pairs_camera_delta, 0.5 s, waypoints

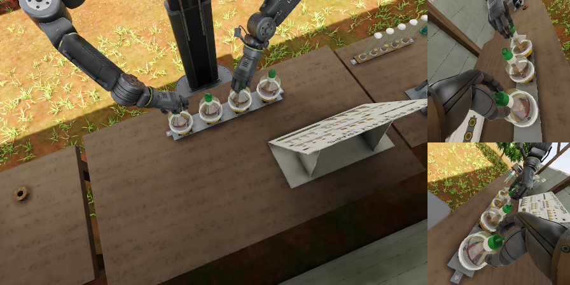R -137 -117 804, 8 38 92, 95 -30 4, 52, tips 12 6 104, 20 72 105, 5 72 105, -8 33 55, -18 32 50. L 95 -208 821, 9 36 93, 53 -81 26, 34, tips 13 -16 104, 20 -62 105, 5 -63 105, -8 -34 54, -18 -33 49. Base. Camera 841, -8 -38 -92

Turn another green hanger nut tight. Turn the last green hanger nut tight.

R: position x=+0 y=+0 z=+0 rotation rx=+0.0 ry=-0.1 rz=+0.0 thumb thumb_x=+0 thumb_y=+0 thumb_z=+0 index index_x=+0 index_y=+0 index_z=+0 middle middle_x=+0 middle_y=+0 middle_z=+0 ring ring_x=+0 ring_y=+0 ring_z=+0 little little_x=+0 little_y=+0 little_z=-1 | L: position x=+1 y=+1 z=-2 rotation rx=-5.1 ry=-18.6 rz=-45.8 grip=-1 thumb thumb_x=+0 thumb_y=+0 thumb_z=+0 index index_x=+0 index_y=+0 index_z=+0 middle middle_x=+0 middle_y=+0 middle_z=+0 ring ring_x=+0 ring_y=+0 ring_z=+1 little little_x=+0 little_y=+0 little_z=+1 | base forward=+0 left=+0 turn_left=+0.0
